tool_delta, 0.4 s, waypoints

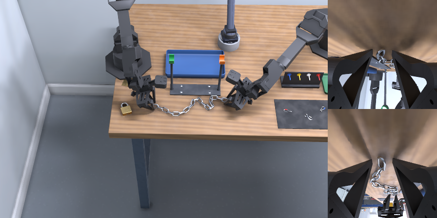R -71 1490 1173, 39 92 -5, 9 2 100, 38. L 235 1490 1194, -59 76 27, -41 0 -91, 36. Camera 2355, -2 79 61, 100 2 0

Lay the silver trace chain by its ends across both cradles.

R500505500498500501466 L500501500500500500468
